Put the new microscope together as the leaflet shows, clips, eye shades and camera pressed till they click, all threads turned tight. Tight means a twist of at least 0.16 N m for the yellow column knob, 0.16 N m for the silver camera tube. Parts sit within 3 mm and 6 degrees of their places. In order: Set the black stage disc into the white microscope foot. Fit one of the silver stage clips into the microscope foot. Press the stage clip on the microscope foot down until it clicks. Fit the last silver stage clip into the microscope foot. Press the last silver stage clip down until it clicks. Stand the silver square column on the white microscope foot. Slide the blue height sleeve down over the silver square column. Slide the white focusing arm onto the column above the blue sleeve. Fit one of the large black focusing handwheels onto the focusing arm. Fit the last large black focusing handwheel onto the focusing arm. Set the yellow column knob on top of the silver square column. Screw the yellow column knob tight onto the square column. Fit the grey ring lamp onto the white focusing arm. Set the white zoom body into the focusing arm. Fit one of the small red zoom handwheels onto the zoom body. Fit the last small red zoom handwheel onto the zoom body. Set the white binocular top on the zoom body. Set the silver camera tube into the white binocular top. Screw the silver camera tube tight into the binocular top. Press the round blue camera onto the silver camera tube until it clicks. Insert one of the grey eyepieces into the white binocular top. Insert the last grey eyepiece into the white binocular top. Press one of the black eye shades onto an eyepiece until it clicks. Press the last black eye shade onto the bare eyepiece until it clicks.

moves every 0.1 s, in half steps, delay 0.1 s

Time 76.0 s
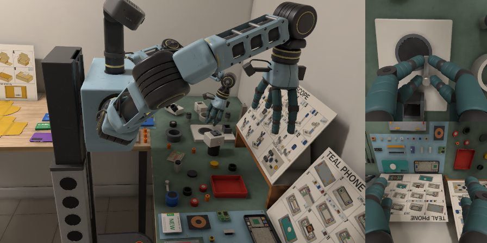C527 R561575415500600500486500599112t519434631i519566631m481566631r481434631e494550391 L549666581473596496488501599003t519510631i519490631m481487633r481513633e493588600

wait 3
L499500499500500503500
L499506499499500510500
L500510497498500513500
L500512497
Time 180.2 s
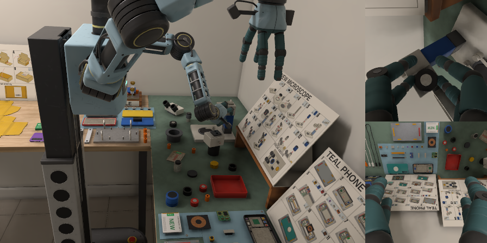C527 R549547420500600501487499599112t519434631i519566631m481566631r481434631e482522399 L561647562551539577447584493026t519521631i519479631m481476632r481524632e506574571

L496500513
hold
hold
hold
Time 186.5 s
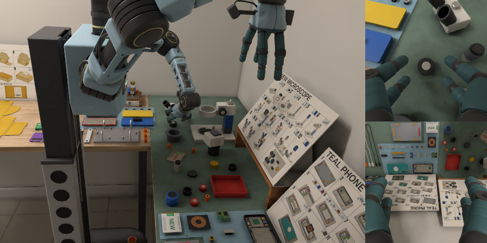C527 R549547420500600501487499599112t519434631i519566631m481566631r481434631e482522399 L505667588473571565592500538052t519534631i519466631m481466631r481534631e489580602

L484534532
L487526527
L491520520
L493516515
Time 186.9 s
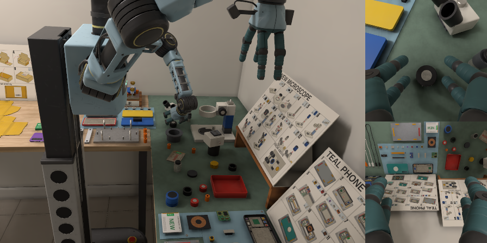C527 R549546421500600500487500599112t519434631i519566631m481566631r481434631e482522399 L503673594473571565592500539052t519534631i519466631m481466631r481534631e486582604

hold
hold
hold
hold
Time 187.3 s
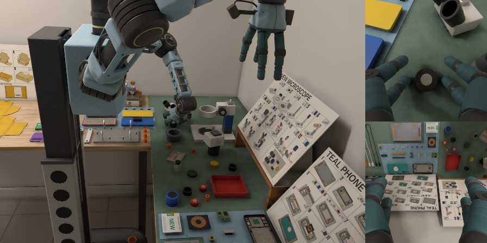C527 R549546421500600500487500599112t519434631i519566631m481566631r481434631e482522399 L502674595473571565592500538052t519534631i519466631m481466631r481534631e486582605

Lt500491500i500509500m500509500r500493500
Lt500487500i500510500m500510500r500489500
Li500510500m500510500r500489500
Li500508500m500508500r500491500
hold
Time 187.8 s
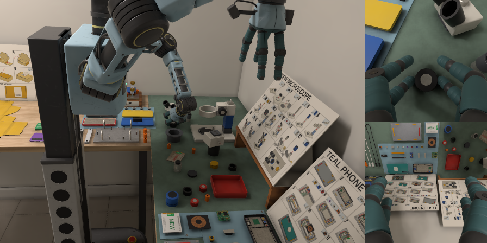C527 R549546421500600500487500599112t519434631i519566631m481566631r481434631e482522399 L502674595473571565592500538032t519523631i519475631m481475631r481525631e486582605

Lm500507500r500493499
Lm500510499r500491498
Lm500511499r500488497
Lm500513498r500485496
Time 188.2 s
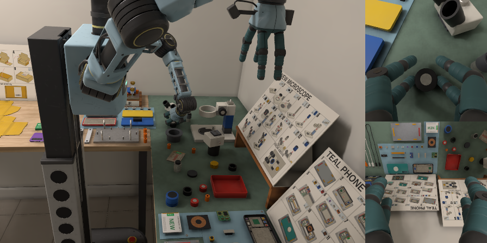C527 R549546421500600500487500599112t519434631i519566631m481566631r481434631e482522399 L502674595473571565592500538027t519522631i519479631m481476632r481524632e486582605

Lm500514496
hold
hold
L497478500
L501456501499502499500
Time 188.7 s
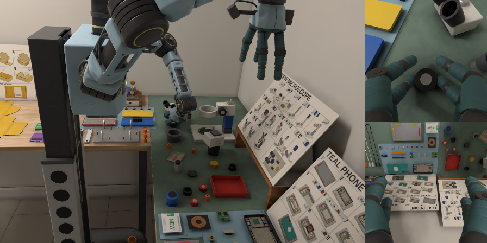C527 R549547421500600500487500599112t519434631i519566631m481566631r481434631e482522399 L502674595473571565592500538026t519522631i519479631m481477632r481524632e486582605

L523440503486508491500
L545438506473518481500e450458549
L568446509458526471500e425458563
L579454512448534464500e402468568
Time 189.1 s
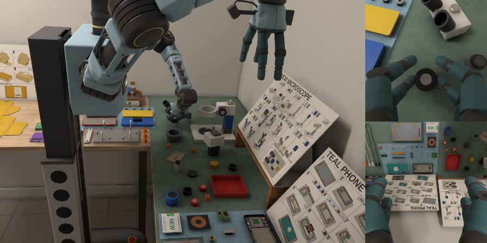C527 R549547421500600501487499599112t519434631i519566631m481566631r481434631e482522399 L505667595478576562594499535026t519522631i519479631m481477632r481523632e482577609

L582460515442540458500e386472567
L579464515440542456500
L575468513440544453500
L571468512440544450500
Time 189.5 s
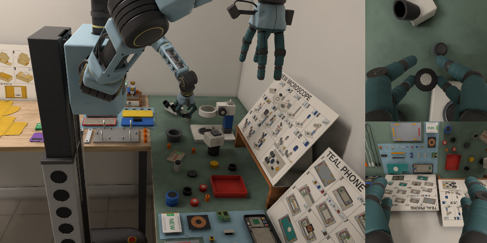C527 R549546421500600501487499599112t519434631i519566631m481566631r481434631e482522399 L518661597505592538597487518026t519521631i519479631m481477632r481523632e465572620

L569470513442544447500
L568472515442544444500
L566474513444542443500
L566474513447540443500
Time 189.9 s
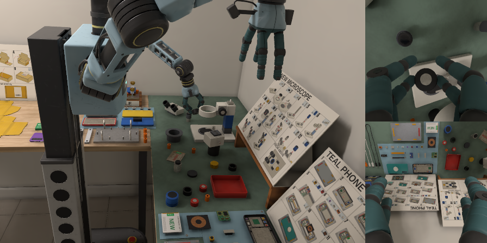C527 R549546421500600501488499599112t519434631i519566631m481566631r481434631e482522399 L530657597535594502594465502026t519521631i519479631m481477632r481523632e448572624

L565474518452534443500
L562476520458530446500
L563478522462526447500
L573476520461526446500e543548489
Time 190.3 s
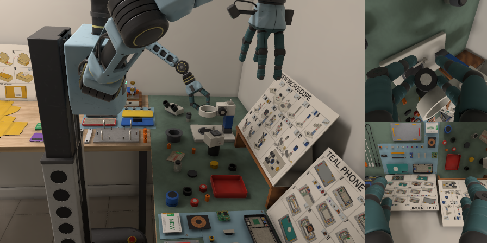C527 R549546421500600500487500599112t519434631i519566631m481566631r481434631e482522399 L541653598556576467580440497026t519521631i519479631m481477632r481523632e444573625

L583474516457528442500
L575474508457524442500
L558480496462520447500
L534488480475510463500
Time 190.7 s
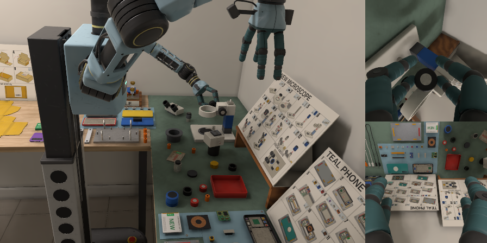C527 R549546421500600500487500599112t519434631i519566631m481566631r481434631e482522399 L553649600566549443560420501026t519521631i519479631m481476632r481523632e452581623

L516494468
L504496470
L499498482497500497500
hold
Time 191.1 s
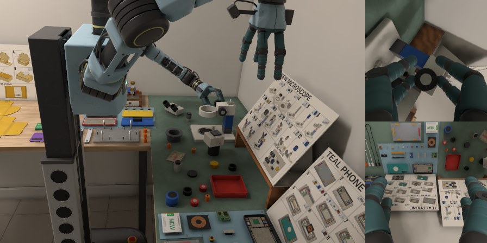C527 R549546421500600500487500599112t519434631i519566631m481566631r481434631e482522399 L557647596570532436547412507026t519521631i519479631m481476632r481523632e456587621

hold
hold
hold
L499496496503500500500
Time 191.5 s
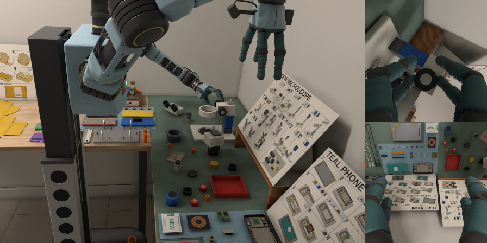C527 R549546421500600500487500599112t519434631i519566631m481566631r481434631e482522399 L558647596570531435547412508026t519521631i519479631m481476632r481523632e456588620

L497494491506500500500
L499492487507500501500
L500494486
L500496486504500501500
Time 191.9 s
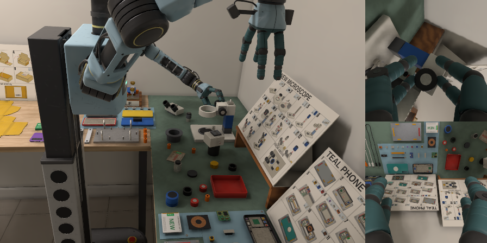C527 R549546421500600500487500599112t519434631i519566631m481566631r481434631e482522399 L558647595570533436547412505026t519521631i519479631m481476632r481523632e455587621

L499498487
L499498487
L499498487
L500498489
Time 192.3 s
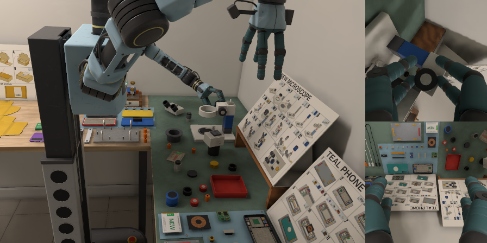C527 R549546421500600500487500599112t519434631i519566631m481566631r481434631e482522399 L558647593569534437547412504026t519521631i519479631m481476632r481523632e455586621

L500498489
L499498487
L500498486
L499500487
